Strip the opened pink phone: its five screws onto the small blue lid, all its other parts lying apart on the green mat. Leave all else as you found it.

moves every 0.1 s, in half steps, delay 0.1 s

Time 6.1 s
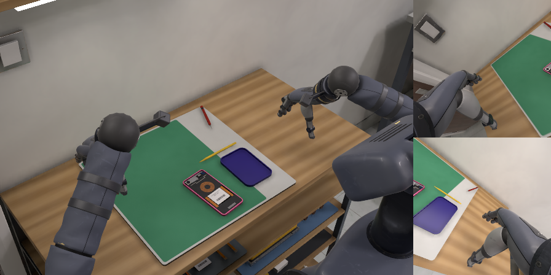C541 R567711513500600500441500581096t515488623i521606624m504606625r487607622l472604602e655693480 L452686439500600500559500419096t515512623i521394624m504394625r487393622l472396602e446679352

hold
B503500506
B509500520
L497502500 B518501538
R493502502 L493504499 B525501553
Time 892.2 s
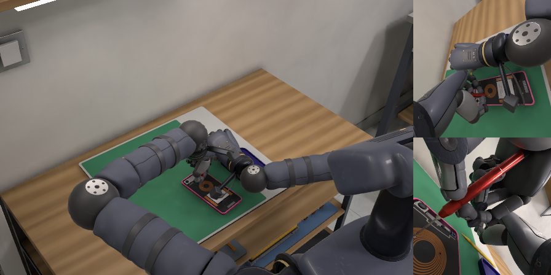C541 R507736516475564573448428545000t535565602i521542564m505540564r490538559l478538555e612711476 L502734480487598485470481407000t518464607i519443608m506455563r489457556l478458551e453667401

L498504499500470500500
L498504499500470500500
L500504500500476500500
L500504500500482500500
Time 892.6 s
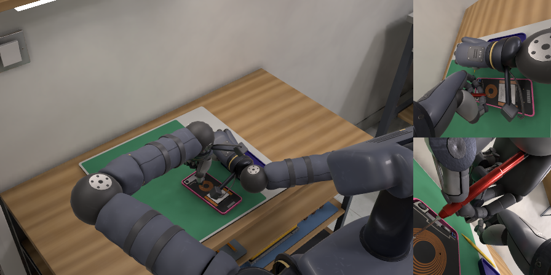C541 R507736516475564573448428545000t535565602i521542564m505540564r490538559l478538555e612711476 L502734479490598482491481402000t518464607i519443608m506455563r489457556l478458551e454666402

hold
hold
hold
L500504500498496499500
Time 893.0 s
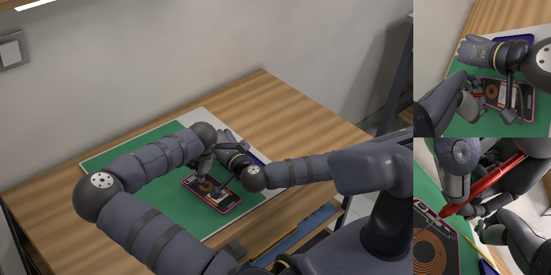C541 R507736516475564573448428545000t535565602i521542564m505540564r490538559l478538555e612711476 L502734479492598482499482402000t518464607i519443608m506455563r489457556l478458551e455666403

L500504500498490499500
L500504500499484502500
L501504498499478502500
L501504498500474500500
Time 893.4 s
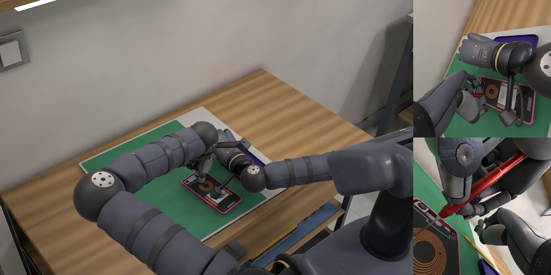C541 R507736516475564573448428545000t535565602i521542564m505540564r490538559l478538555e612711476 L502734479493598481505481402000t518464607i519443608m506455563r489457556l478458551e455665404

L500504500500470500500e510492510
L498504499500468500500
L501504498500468500500
L501504498500468500500
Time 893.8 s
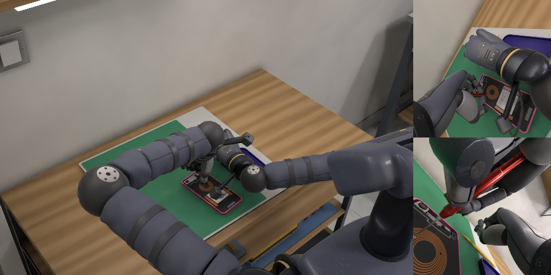C541 R507736516475564573448428545000t535565602i521542564m505540564r490538559l478538555e612711476 L502734479498598480526481405000t518464607i519443608m506455563r489457556l478458551e457664406

L500504500500468500500
L501504498500468500500
L501504498499468502500e514496517
L500504500497468500500
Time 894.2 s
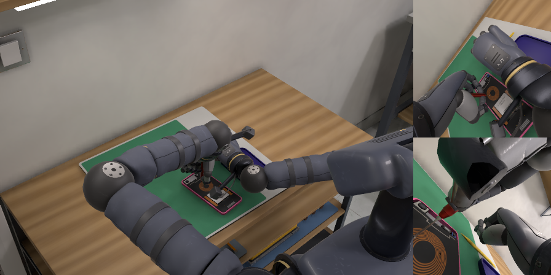C541 R507736516475564573448428545000t535565602i521542564m505540564r490538559l478538555e612711476 L502734479502598480548482414000t518464607i519443608m506455563r489457556l478458551e459664408

L501504498498468499500
L501504498500468500500
L501504498500468500500e516496516
L501504498500468500500
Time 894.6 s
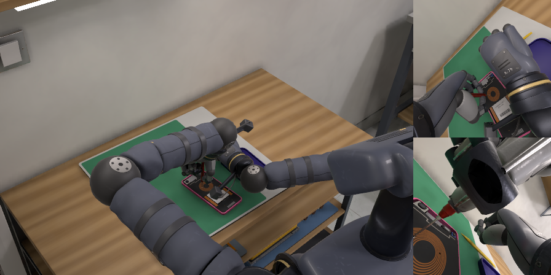C541 R507736516475564573448428545000t535565602i521542564m505540564r490538559l478538555e612711476 L502734479507598481567481428000t518464607i519443608m506455563r489457556l478458551e462664412

L501504498500468500500
L501504498500468500500
L501504498498468499500
L503504500498468499500
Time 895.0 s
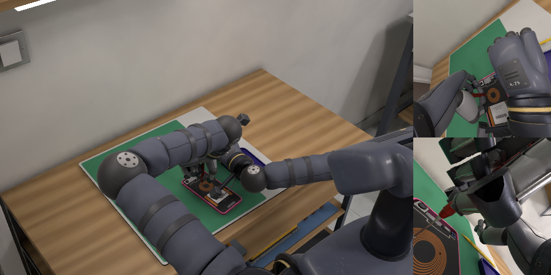C541 R507736516475564573448428545000t535565602i521542564m505540564r490538559l478538555e612711476 L503734479511598484582482445000t518464607i519443608m506455563r489457556l478458551e465663414

L503504500500468500500
L501504498500468500500e515496513
L501504498498468499500
L500504500497468500500
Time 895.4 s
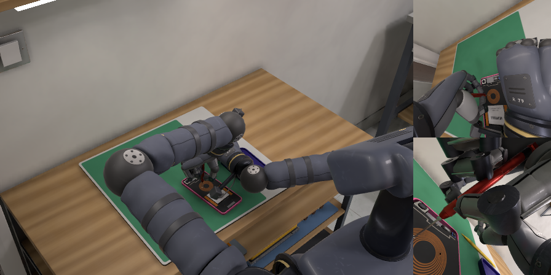C541 R507736516475564573448428545000t535565602i521542564m505540564r490538559l478538555e612711476 L503734479515598487592481466000t517464607i519443608m506455563r489457556l478458551e467663417

L502504501499468502500
L503504500500468500500
L501504498500468500500
L501504498500468500500
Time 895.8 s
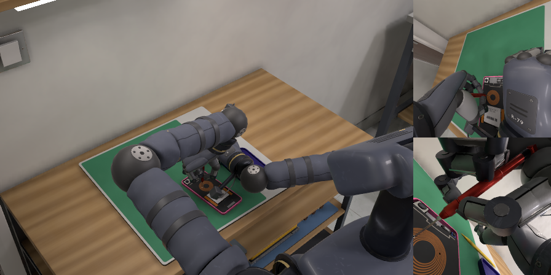C541 R507736516475564573448428545000t535565602i521542564m505540564r490538559l478538555e612711476 L503734479518598490598481489000t517464607i519443608m506455563r489457556l478458551e470664420

L501504498498468499500
L500504500498468499500
L502504501500468500500
L503504500500474500500
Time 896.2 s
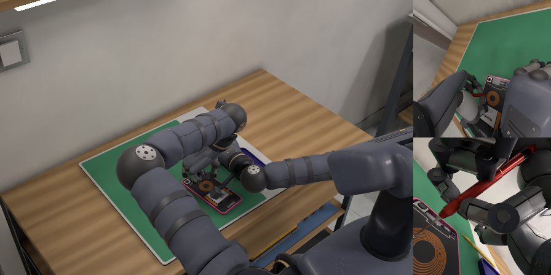C541 R507736516475564573448428545000t535565602i521542564m505540564r490538559l478538555e612711476 L503734479520598495597481512000t517464607i519443608m506455563r489457556l478458551e472666421

L501504498500484500500
L500504500498492499500
hold
hold
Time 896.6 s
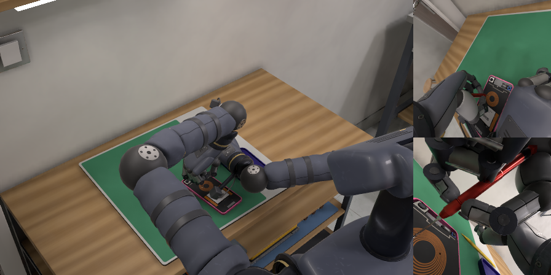C541 R507736516475564573448428545000t535565602i521542564m505540564r490538559l478538555e612711476 L503734479520598497595481525000t517464607i519443608m506455563r489457556l478458551e473666422

hold
L500500500
L500498500500502500500
L500496500500514500500e497488495
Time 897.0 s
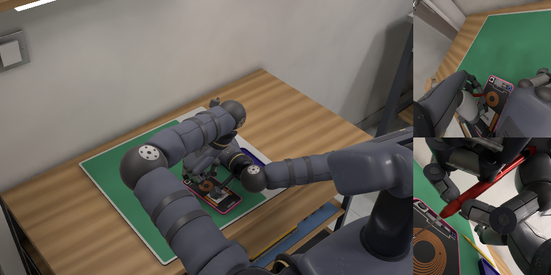C541 R507736516475564573448428545000t535565602i521542564m505540564r490538559l478538555e612711476 L503734479520598497595481526000t517464607i519443608m506455563r489457556l478458551e473666423

L498494499501530498500t501494497i500504498
L498494499501552498500
L500494500500570500500
L499496502500584500500e472484471
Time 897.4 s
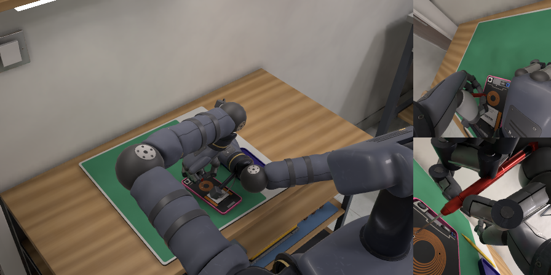C541 R507736516475564573448428545000t535565602i521542564m505540564r490538559l478538555e612711476 L503733479520598493598480503000t518464607i518443608m506455563r489457556l478458551e471664420

L499498502500594500500t500493496i501505498
L499500502500598500500t500492496i501506497
L499500502500598500500e461500460
L499500502500598500500
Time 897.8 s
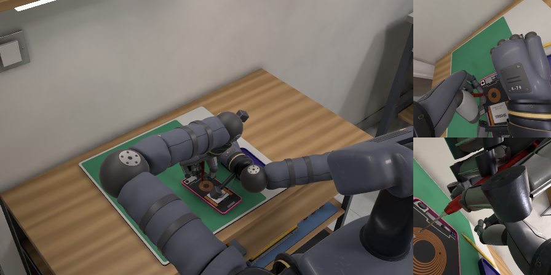C541 R507736516475564573448428545000t535565602i521542564m505540564r490538559l478538555e612711476 L503733479511598482578480441000t518464607i518443608m506455563r489457556l478458551e464663414

L500498503500598500500
L502500501500598500500e466510459
L500500503501598498500
L502498501501596498500
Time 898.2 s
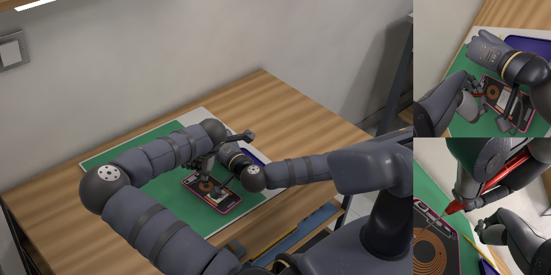C541 R507736516475564573448428545000t535565602i521542564m505540564r490538559l478538555e612711476 L502733479495598479518480404000t518464607i518443608m506455563r489457556l478458551e457664405

L502500501500594500500
L500502500500594500500
L502500501500594500500e496522499
L502500501500596500500
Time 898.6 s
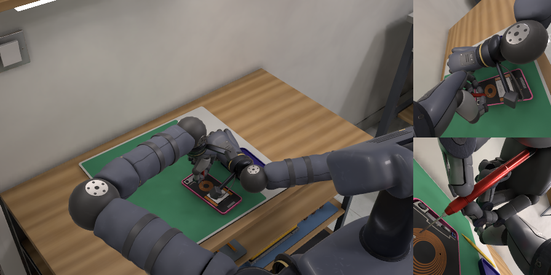C541 R507736516475564573448428545000t535565602i521542564m505540564r490538559l478538555e612711476 L502733480482598489443480420000t518464607i518443608m506455563r489457556l478458551e453671401

L502500501500598500500
L503502500500590500500
L503502500500576500500
L503502500500558500500t500493496i501505497e516508521
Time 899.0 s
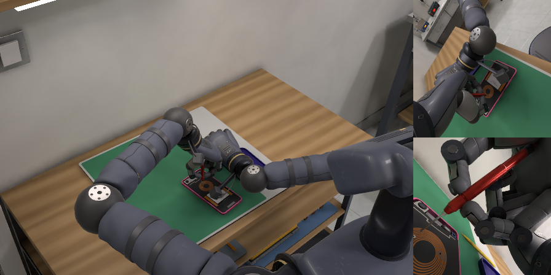C541 R507736516475564573448428545000t535565602i521542564m505540564r490538559l478538555e612711476 L502733481479598501407480468000t518464607i518443608m506455563r489457556l478458551e454676405

L501502498500540500500t500494497i501504498
L500502500500520500500
L500502500500504500500
L498502499500494500500
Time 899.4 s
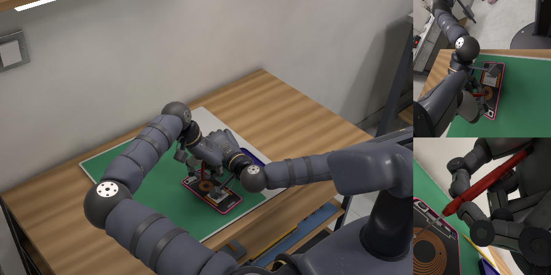C541 R507736516475564573448428545000t535565602i521542564m505540564r490538559l478538555e612711476 L503733481481598508402481498000t518464607i519443608m506455563r489457556l478458551e457678408

L498502499500490500500
L500502500500488500500
L500500500500486500500
L500500500502486501500
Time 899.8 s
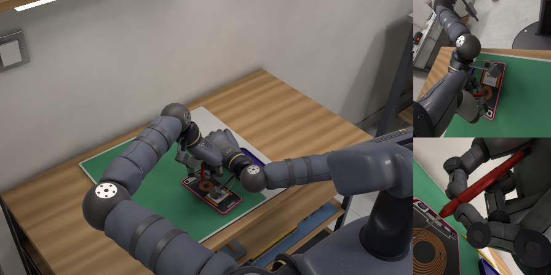C541 R507736516475564573448428545000t535565602i521542564m505540564r490538559l478538555e612711476 L502734481480598506402481491000t518464607i519443608m506455563r489457556l478458551e456678407

L500502500502488501500
L500502500500488500500
L500502500500490500500
L500502500500494500500
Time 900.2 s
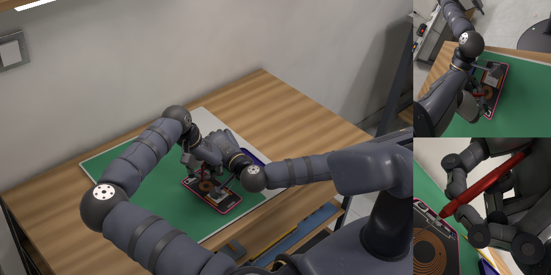C541 R507736516475564573448428545000t535565602i521542564m505540564r490538559l478538555e612711476 L502734481480598505403481483000t518464607i519443608m506455563r489457556l478458551e456677406

Lt501493496i501505497
Lt501492496i501506497
hold
hold
